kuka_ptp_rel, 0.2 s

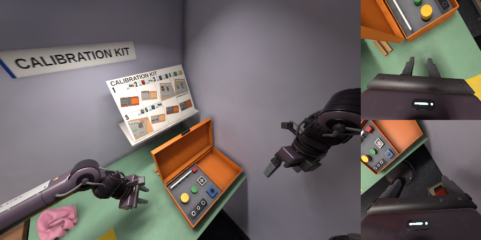R joints 23 124 -23 131 -71 26 122, 303 -412 323, 0 0 -100, 0 -100 0, 110. L joints 45 60 -67 123 -63 -15 44, 364 112 135, 8 -42 -90, -99 6 -11, 34. Torso joints 798. Base. Head -9 39. Camera 139 -14 741, 77 -12 -63, -15 -99 0

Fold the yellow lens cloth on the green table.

R: PTP_REL {A1 -0.06, A2 -0.06, A3 -0.04, A4 -0.01, A5 0.04, A6 -0.09, A7 0.01}
L: PTP_REL {A1 5.89, A2 4.69, A3 -2.19, A4 -0.50, A5 -3.33, A6 6.40, A7 1.39}
